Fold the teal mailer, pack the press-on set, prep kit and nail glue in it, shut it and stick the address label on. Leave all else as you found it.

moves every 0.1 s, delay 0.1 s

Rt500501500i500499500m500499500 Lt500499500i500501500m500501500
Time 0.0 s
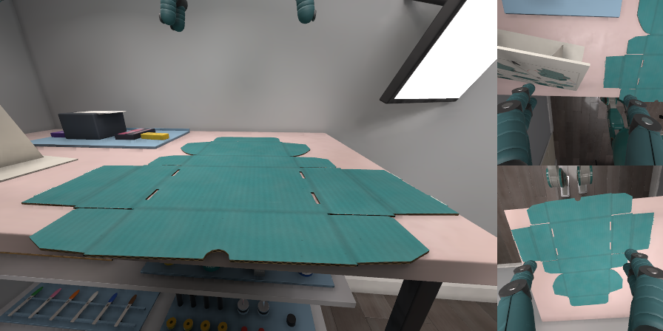C520 R496478313501600500401501511126t500425646i512574647m488574647e568432293 L404469324500600500599500489126t500575645i512426647m488426647e372436261 E506520

R500497500t500509500i500491500m500491500 L500497500t500491500i500509500m500509500
R500492500t500512500i500488500m500488500 L500492500t500488500i500512500m500512500
R500492500t500511500i500489500m500489500 L500492500t500489500i500511500m500511500
R500496500t500508499i500490499m500490499 Lt500492500i500511500m500511500
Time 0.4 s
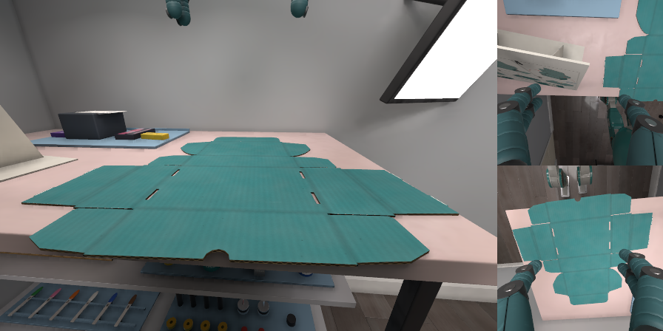C520 R496475313500600500401500511111t500435646i512563647m488563647e568432293 L404467324500600500599500489112t500565646i512436647m488436647e372435261 E506520

Rt500506500i500489500m500489500 Lt500493500i500511500m500511500
Rt500506500i500489500m500489500 Lt500494500i500511500m500511500
Rt500506500i500488500m500488500 Lt500494500i500511500m500511500
Rt500507500i500489500m500489500 Lt500494500i500511500m500511500
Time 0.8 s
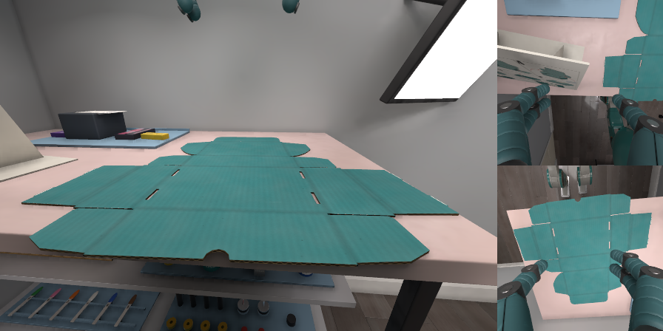C520 R496475313501600500401501511091t500443646i512551647m488551647e567431293 L404467324500600500599500489091t500557646i512449647m488449647e373435261 E506520

Rt500508500i500496500m500496500 L500499500t500493500i500504500m500504500
R500496500t500508500i500495500m500495500e499503502 L500495500t500492500i500504500m500504500e499500501
R500488499501500500500t500509500i500497500m500497500e498504504 L500487499501500500500t500491500i500503500m500503500e499495502
R500479499t500500499e496499503 L500481499t500500499e499487500
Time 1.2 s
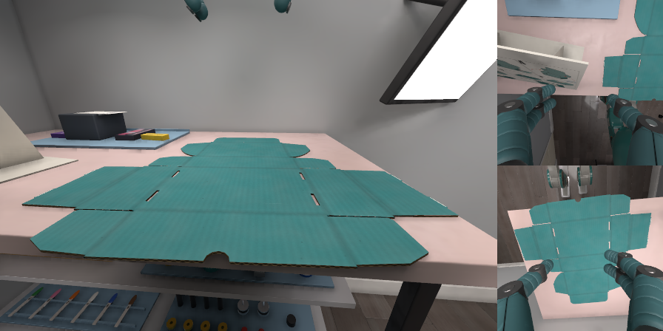C520 R496475312501600500401501512074t500452646i512543647m488543647e567433293 L404466324501600500599499488075t500548646i512456647m488456647e373436261 E506520

R500474499501500500500t500511499i500488499m500488499e494492500 L500474499501500500500t500490499i500512499m500512499e500481500
R500469499501500500500t500503500i500499500m500499500e493487498 L500469498t500498500i500501500m500501500e502478501
R499473499t500505500i500498500m500498500e494486496 L499472498t500497500e502479500
R499480499t500499500i500505500m500505500e496486495 L500479499501500500500e501480499
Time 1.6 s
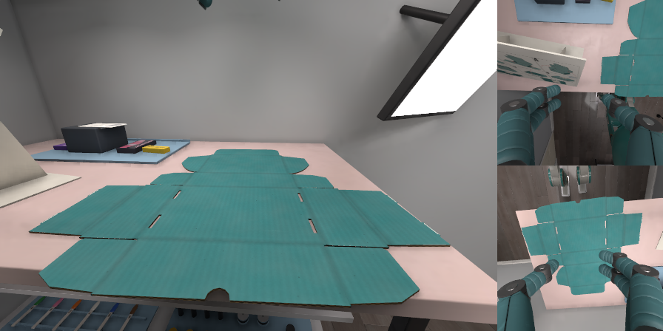C520 R496472310500600502401500512060t500459645i512537647m488537647e565440292 L404464321501600502599499489063t500542646i512462647m488462647e373439260 E506520

R500480500501500499500t500499500e496484493 L500480500e501479497
R500478500e496482492 L500479500e502477497
R500481499e496485492 L500480500e502480498
R500483500e496486491 L500482500e502482499
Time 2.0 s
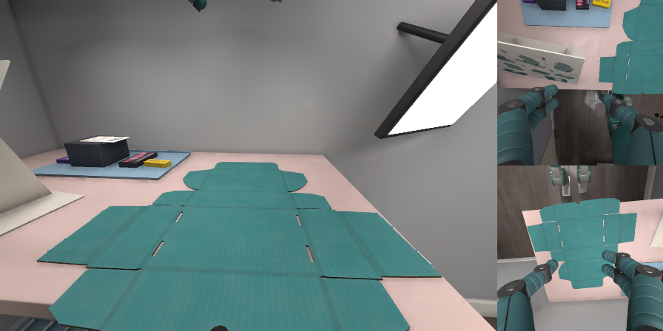C520 R496474309501600502401501512065t500458645i512540646m488540646e563444288 L404465320501600503599499489066t500542646i512459647m488459647e373440258 E506520

R500483501e496487489 L500484500e503483499
R500486501e494490488 L500487501e504485500
R500493502499500500500e494494486 L500493502499500501500e505488501
R500502503498500501500e494502491 L501501504498500501500e505497504
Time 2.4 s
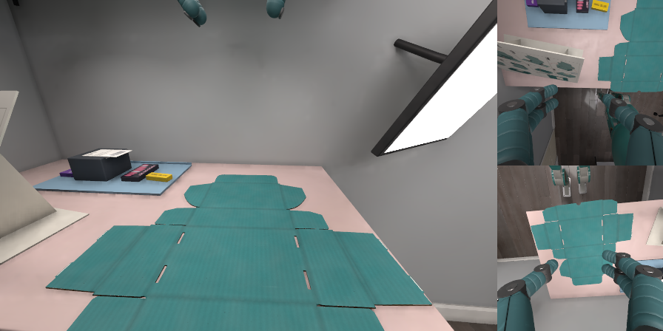C520 R496479308501600502401501512065t500458645i512540646m488540646e561450282 L404470319501600502599499489066t500542646i512459647m488459647e374445257 E506520

R500506503e497507498 L501506504498500500500e503503505
R501505502499500500500 L500506502
hold
hold
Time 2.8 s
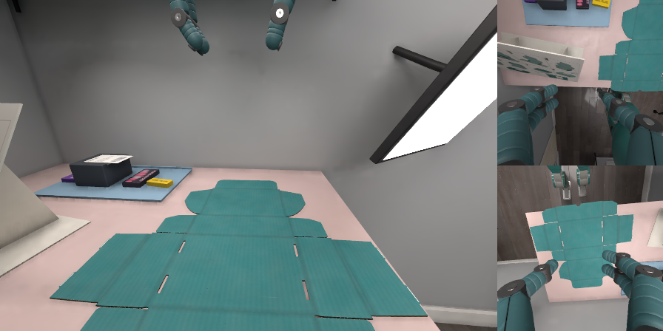C520 R496484309500600499401501512065t500458645i512540646m488540646e559455280 L404476320501600499599499489066t500542646i512459647m488459647e376448258 E506520

E500501
E495514
E487538
E479562
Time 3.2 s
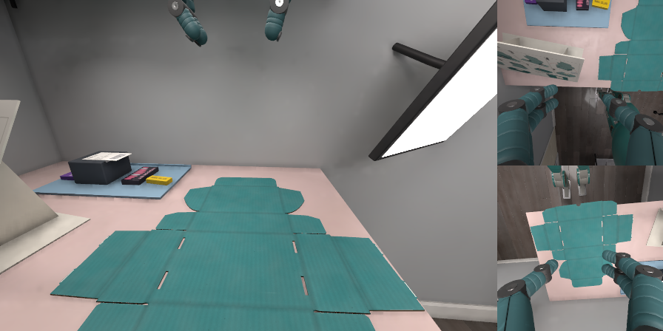C521 R495483309500600500401501511065t500458645i512540646m488540646e559453281 L403474319501600500599499490066t500542646i512459647m488459647e375447257 E506522

E476570
E481555
hold
hold
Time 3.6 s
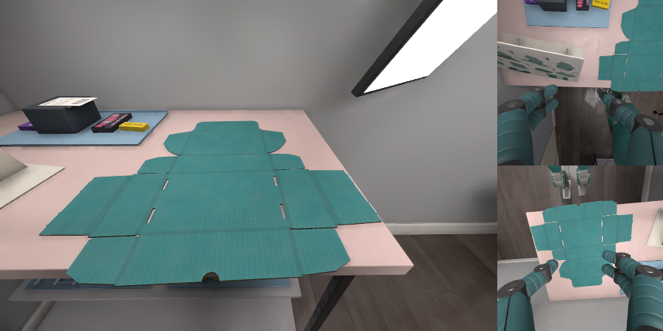C536 R488477309501600500400501502065t500458645i512540646m488540646e553447287 L395468311501600500600499499066t500542646i512459647m488459647e373441247 E501536

L500499500
hold
hold
hold
R497512503502495506500e512508502 L522511511502494489500e500501501
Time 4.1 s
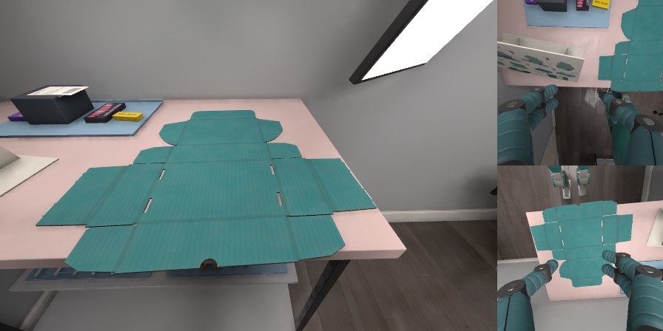C538 R487476309501600500400501501065t500458645i512540646m488540646e553447288 L394467310501600500600499500066t500542646i512459647m488459647e373440245 E500538

R495524506504491513500e524520504 L544522522504487477500e499506502
R495530507504489516500 L554527527504484472500
R495528507505490516500 L556524527504483470500
R496528507506491515500 L556520526502480467500
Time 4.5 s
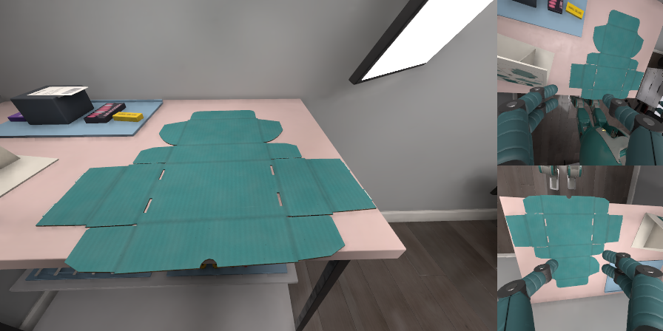C538 R484486312482598504402483487065t500458645i512540646m488540646e561454289 L413476319531595507593468517066t500542646i512459647m488459647e373443247 E500538

R497526507507493515500 L556514526499477465500
R499525507507495515500 L555508527496475463500
R502523508508498515500 L552504527493474461500
R504520507508500514500 L543500527490473461500
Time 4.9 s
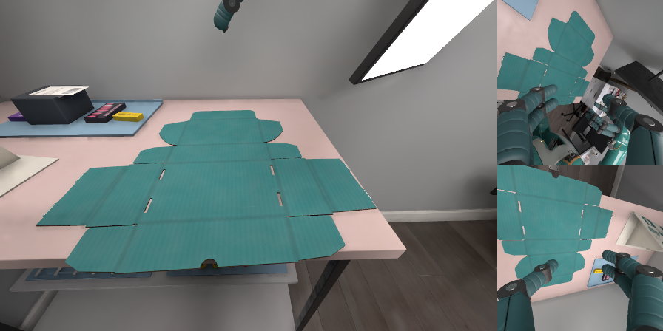C538 R483497315460591511410464476065t500458645i512540646m488540646e572469288 L437481331569569522555430546066t500543646i512459647m488459647e372452249 E500538

R505518507507502512500 L535497527488473461500
R506516507506504511500 L526495527486473462500
R508515508505506510500 L519496527484474462500
R510514508504508509500 L511498527483475463500
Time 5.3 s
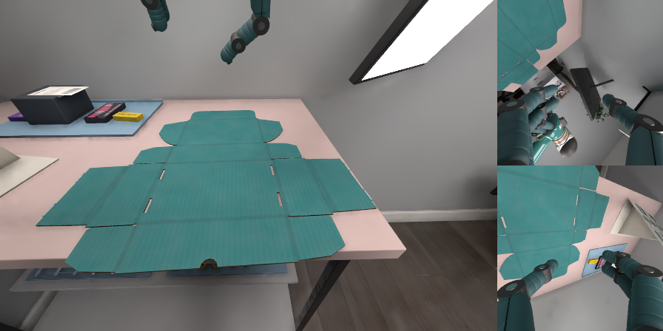C538 R485505319445581523417450476065t500458645i512540646m488540646e583481284 L451479343585530543489429570066t500543646i512459647m488459647e371462249 E500538

R512514509504509508500 L504501526482475464500
R513514509503510507500 L497504524481475464500
R515514510502512507500 L493509523481475464500
R517514511501514507500 L488515521480475465500
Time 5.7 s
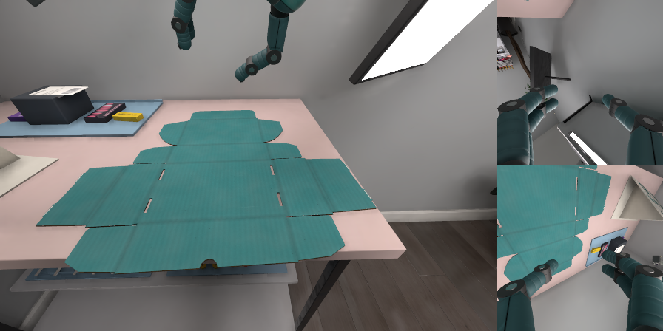C538 R490511324441573535420442485065t500458645i512540646m488540646e591490279 L451479355572503569434472570066t500543646i512459647m488459647e372474250 E500538

R518514511500516506500 L484519518479476465500
R519515512499517506500 L482525514479476465500
R521516513498519506500 L481531509478475466500
R524517514497521506500 L480536504478475467500e517545494
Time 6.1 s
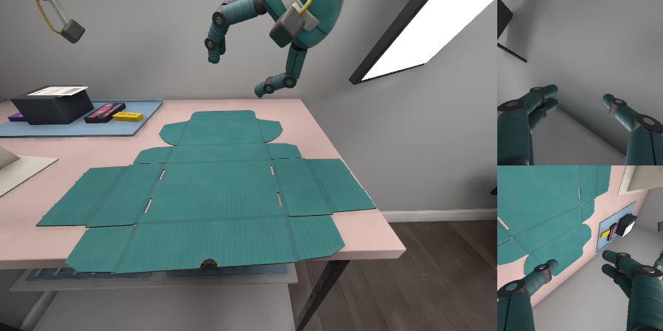C538 R499517329444567549425434504065t500458645i512540646m488540646e597497273 L444489362543499590415533541066t500543646i512459647m488459647e375491249 E500538

R526518514497522507500 L480540499478475467500e520545494
R528520515496524507500 L482546492477474467500
R530520515495527507500 L484548486477474469500
R531520515494528508500 L487548480477474471500
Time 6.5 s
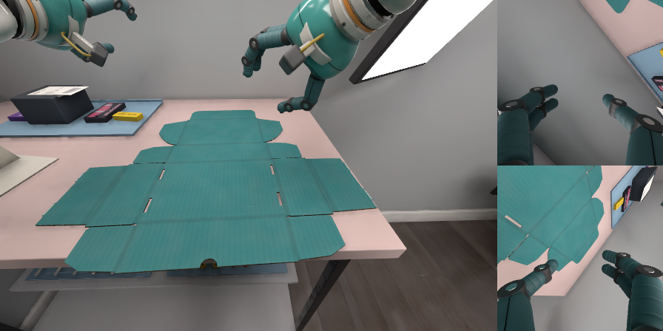C538 R511525336457566562438428533065t500458645i512540646m488540646e600506266 L434507361511519598437577492066t500543646i512459647m488459647e383509246 E500538

R531521513494529508500e497518487 L491547475477475472500
R532520512495529508500e496517488 L496544471478477475500
R531519511496529508500 L498540469480479478500
R531520510496528508500 L500538468481480480500e517518494
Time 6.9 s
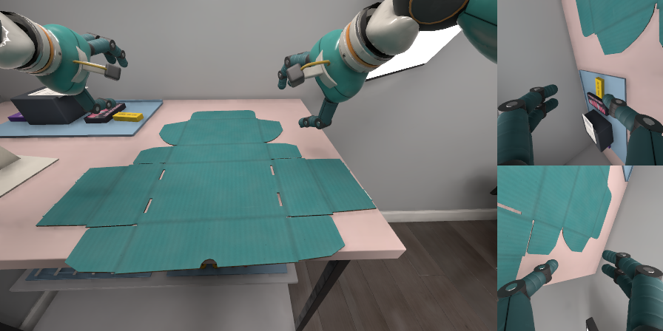C538 R525534342478567571468427560065t500458645i512540646m488540646e598514260 L431528349492550586481584449066t500543646i512459647m488459647e393522243 E500538

R529517509497526508500 L501533469482482482500
R518511506498517505500 L501520481488489489500
R506504502
L500501500
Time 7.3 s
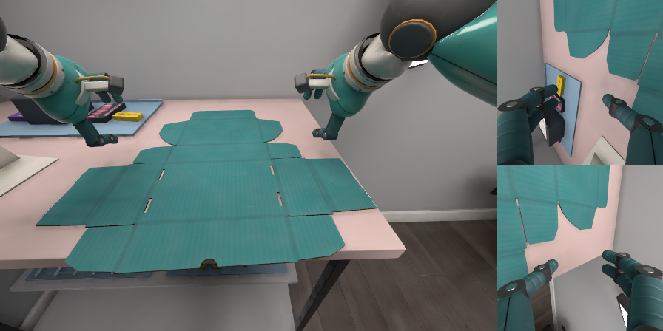C538 R535540345494569572495428569065t500458645i512540646m488540646e595521257 L431540338488569571511572432066t500543646i512459647m488459647e399529240 E500538

hold
L500500500
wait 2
L499499501
hold
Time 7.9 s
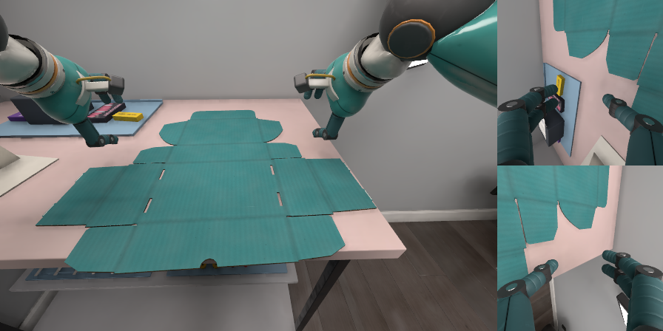C538 R535540345494569572494428569065t500458645i512540646m488540646e595521257 L431540338488569571511572432066t500543646i512459647m488459647e399529240 E500538

hold
hold
R499512501 L500513501
R498524503 L500525502
R498528502 L500528501
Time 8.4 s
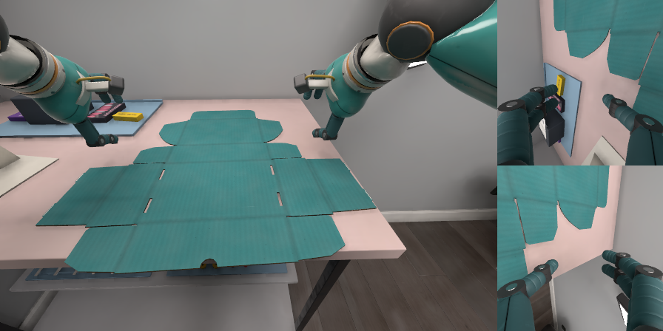C538 R535542345494569572494427569065t500458645i512541646m488541646e595521256 L431542339488569571511572432066t500543646i512459647m488459647e399529240 E500538

R499521501 L500521501
R500513500 L500513500
hold
hold
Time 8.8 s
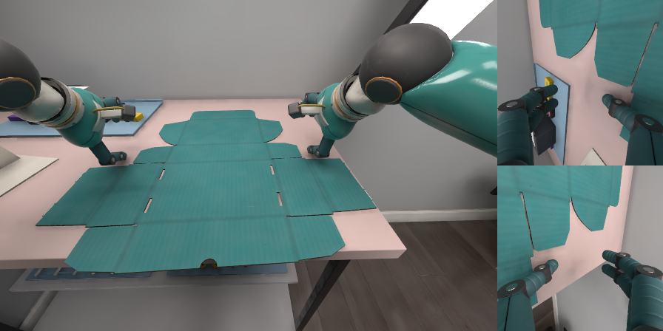C538 R535551346494569572494428569065t500458645i512540646m488541646e593524254 L431551339488569571511572432065t500542645i512459647m488459647e401532237 E500538

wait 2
R500501500 L500501500
hold
R500502500
R498502497 L502502497t500503501
R496502491 L505502492
R496502485t500498500 L507501487
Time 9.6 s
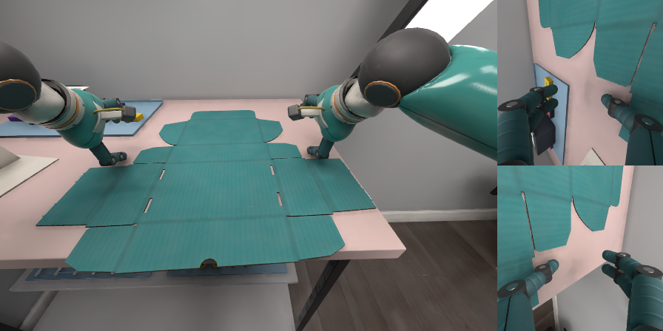C538 R534552345494569572494427569064t500460645i512540646m488541646e593525253 L431551339488569571511572432064t500540645i512459647m488459647e401532236 E500538

R499501479t500497500 L507501483t500506500
R503501475t500496500 L506501482
R504501474t500495501 L505501481t500507500
R504501474 L504501480t500507500
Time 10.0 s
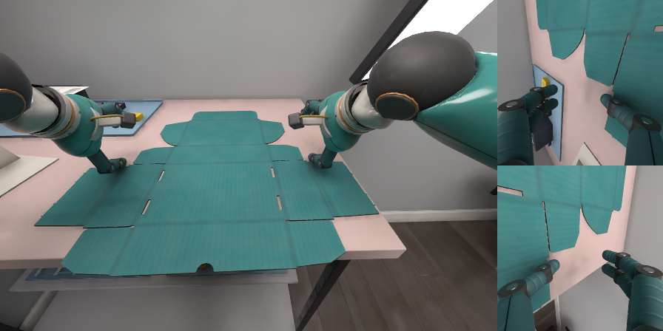C538 R534552337494569572494427568063t500461645i512540646m488541646e595527249 L433551332488569571511572432063t500540646i512459647m488459647e401534232 E500538

R503501473t500494501 L504502478t500507500
R503502479t500494500 L503502481t500507500
R501502489t500493500 Lt500508500
hold
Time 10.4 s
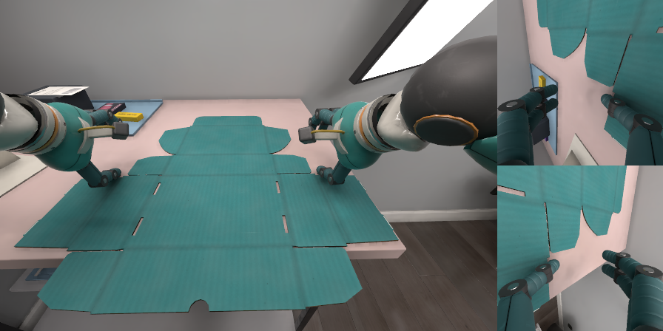C538 R535552327494568573494427568063t500460646i512540646m488541646e598530242 L435551324488569571511572432064t500540645i512459647m488459647e400535226 E500538

Rt500493500 Lt500508500
Rt500492500 Lt500508500
R500494501499499500500t500484499i500508500m500508500 L500495500t500494501i500508500m500508500
R499480504499498499500t500481499 L500484501t500489500i500512500m500512500
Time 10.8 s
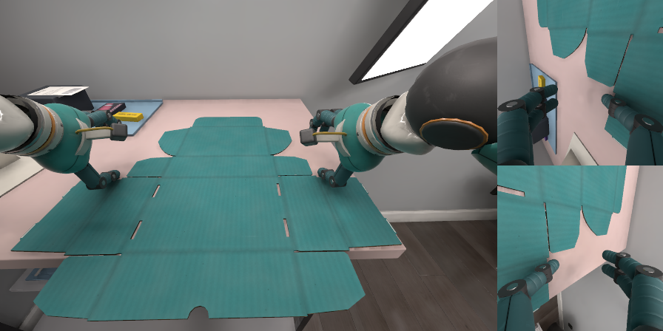C538 R535552326494569573494427568063t500460645i512540646m488541646e599530242 L435551324488569571511572432064t500541645i512459647m488459647e400536226 E500538

R494473509497493495500t500483499i500507500m500507500 L504476501501503499500i500512500m500512500
R487480514494483490500t500498500 L512478498502507499500t500499499i500501499m500501499
R480492518491475485500t500506501 L521487492504511499500t500490498i500508498m500508498
R476499522488469481500t500508501 L532495486505516499500t500496500i500504500m500504500
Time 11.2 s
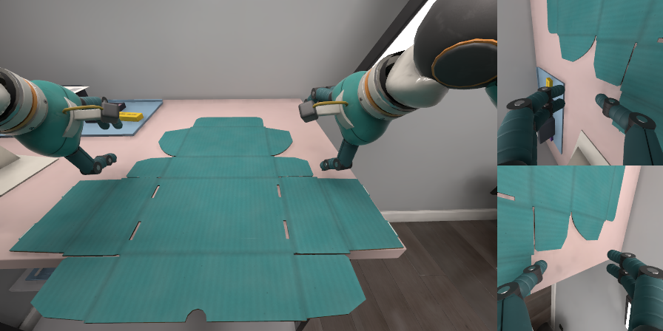C538 R532543329490573568480432570089t500442645i512548647m488548647e598524251 L437543323492568573508573432045t500532645i512470647m488470647e399534229 E500538

R474502523487466480500 L538500482505520499500t500491498i500507499m500507499
R473503523487466480500 L540502482506522499500t500481494i500516496m500516496e490498486
R472503523487466480500 L540503482506522499500t500501501i500500501m500500501e490497488
R471503523487465480500 L540503481506521499500e492497491
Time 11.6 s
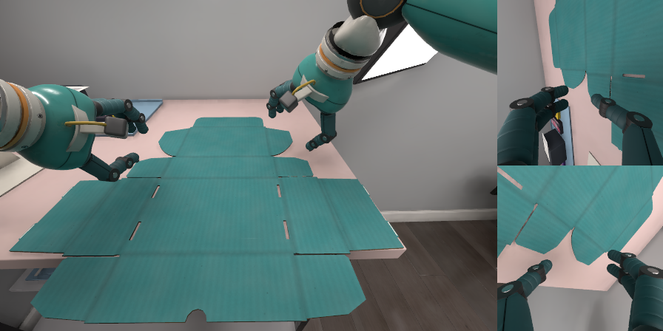C538 R521544338485587546431457559082t500449646i512549647m488549647e591509270 L453542317513562577491578439026t500521643i512478645m488478645e397534224 E500538

R472502522488467481500 L539502482506521498500i500492502m500492502
R475503520489470482500 L535502484505519498500
R479503519491474484500 L530502486504517499500
R488502511494484491500 L519501492503510499500
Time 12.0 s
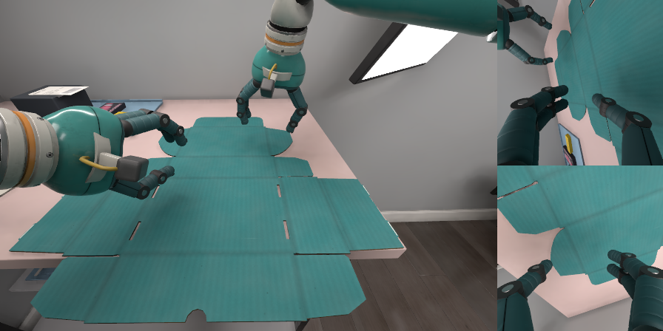C538 R509545346494597524403489521082t500449646i512549647m488549647e569494284 L471542309537555575476584451035t500527646i512474647m488474647e394533221 E500538

R497501504498494497500 L506501498501504499500
hold
L500500500
hold
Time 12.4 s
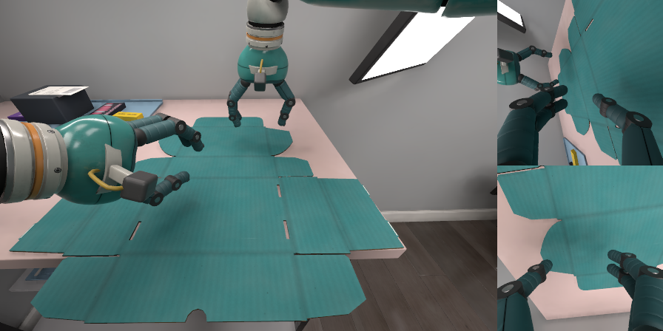C538 R505545349499598518400498507082t500449646i512549647m488549647e559489286 L475543307545552572472585456036t500527646i512474646m488474646e393532221 E500538

hold
hold
L500501500
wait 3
B496500501
B485500505
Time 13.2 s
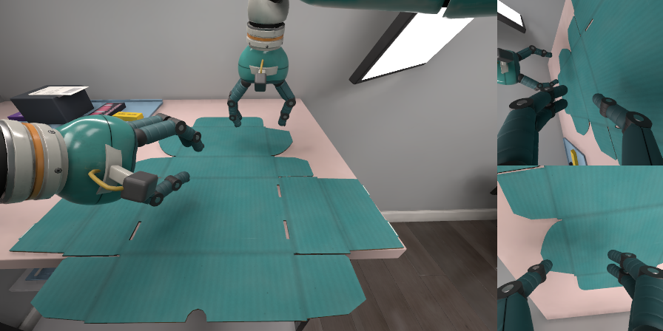C538 R506546349499598518400498507082t500449646i512549647m488549647e560489286 L476543307545553572472585456036t500527646i512474646m488474646e393532221 E500538

B470500509
B456500513
B447501516
B443501518
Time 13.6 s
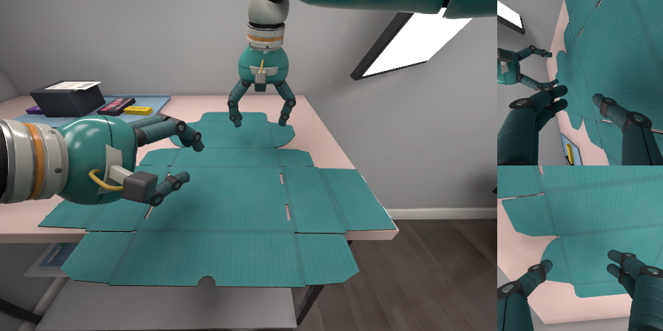C538 R506546349499598518400498507082t500449646i512549647m488549647e560489285 L476543307545553572472585455036t500527646i512474646m488474646e393532220 E500538

B445500518
B452500515
B463500512
B477500507
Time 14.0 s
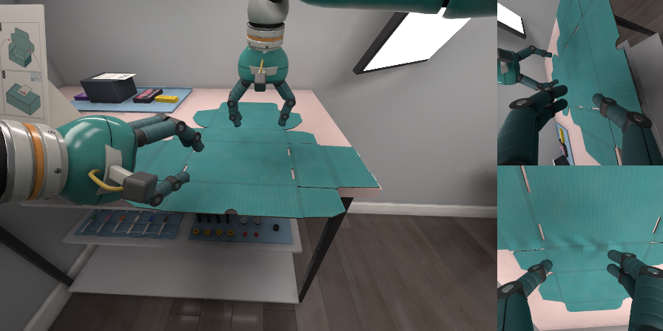C538 R506545349499598518400498507082t500449646i512549647m488549647e560489286 L476543307545552572472585456036t500527646i512474646m488474646e393532222 E500538

hold
hold
hold
hold
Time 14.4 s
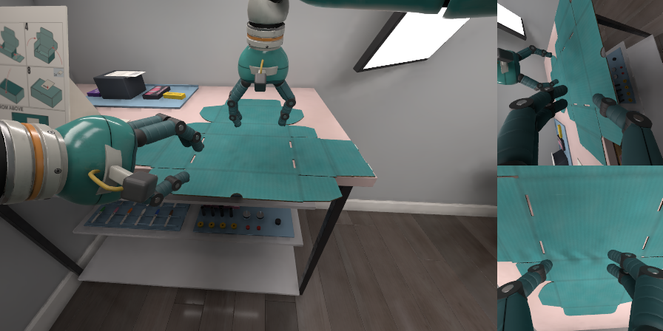C538 R506546349499598518400498507082t500449646i512549647m488549647e560489286 L476543307545552572472585456036t500527646i512474646m488474646e393532221 E500538

hold
hold
hold
hold
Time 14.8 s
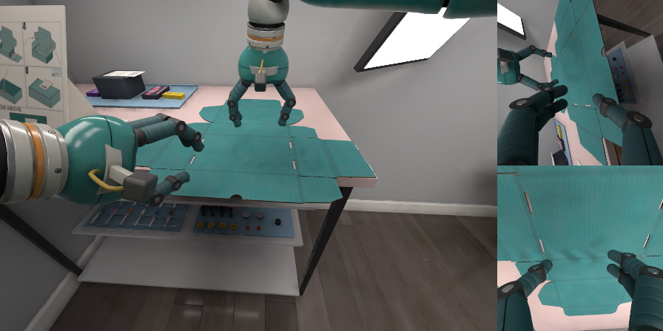C538 R506546349499598518400498507082t500449646i512549647m488549647e560489286 L476543307545552572472585456036t500527646i512474646m488474646e393532221 E500538

hold
R500512498 L499514496
R499524496 L499529493
R499528496499501500500 L499535493
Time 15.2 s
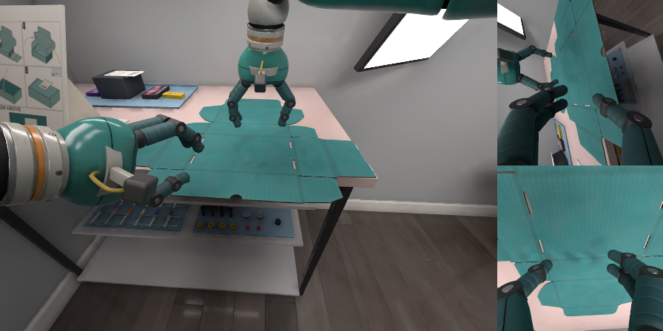C538 R506547349499598518400498507082t500449646i512549647m488549647e560490285 L475545307545553572472585455036t500527646i512474646m488474646e393533219 E500538

R499523497 L498530496500501500500
R499518498 L499521503
R500514499 L500512511
R501511500t500501500 L502505517
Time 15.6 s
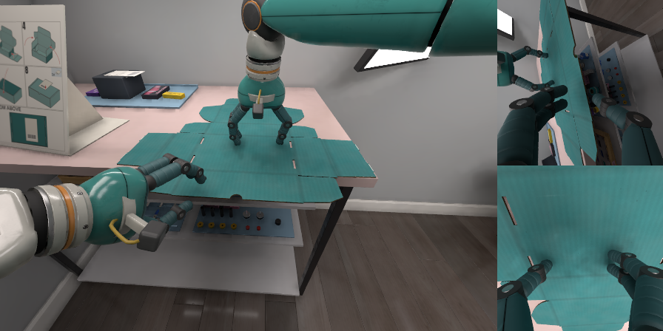C538 R505557348499598517400498508082t500449646i512548646m488549647e558495284 L475558306545553572472585456036t500527646i512474646m488474646e394534214 E500538

L502502519
Rt500502500 L501500514
Ri500501501
hold
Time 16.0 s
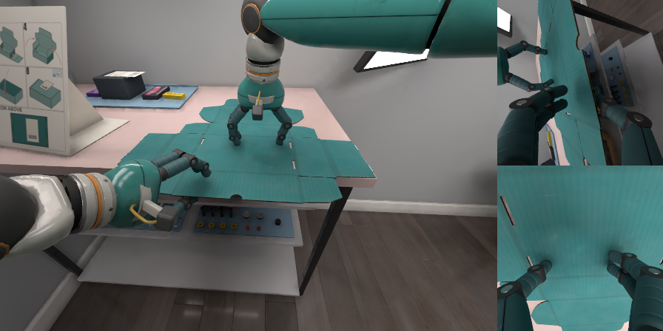C538 R505557348499598517400498508082t500449645i512548646m488549647e558495284 L475559312545553572472585455036t500527646i512474646m488474646e395534219 E500538

Rt500503501i500502502
hold
hold
L499499503
L499498503
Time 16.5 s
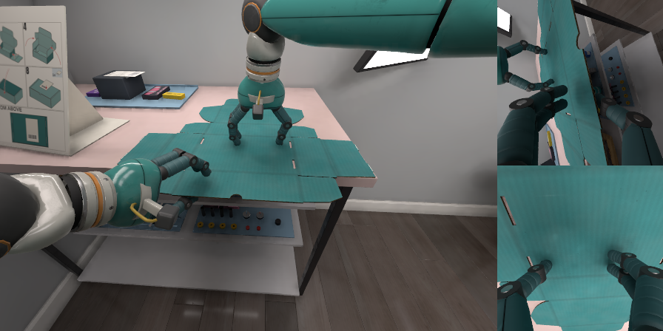C538 R505557348499598517400497508082t500449645i512548646m488549647e558495284 L475559312545553572472585455036t500527646i512474646m488474646e395534219 E500538

Rt500503501
Ri500503502 L500499502
R501511500500500499500t500504501
hold
R501512500i500503501 L501494503499499501500
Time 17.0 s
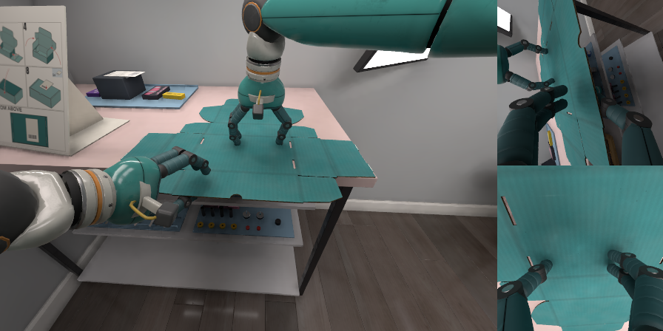C538 R505557348499598517400497508082t500449646i512548647m488549647e558495284 L475559313545553572472585455036t500527646i512474646m488474646e395534220 E500538

R500514500 L501482504496497502500
R500515500 L501474507494495503500
R501516500t500504500 L501472511494494504500
R501517500i500504501 L502474516494493504500
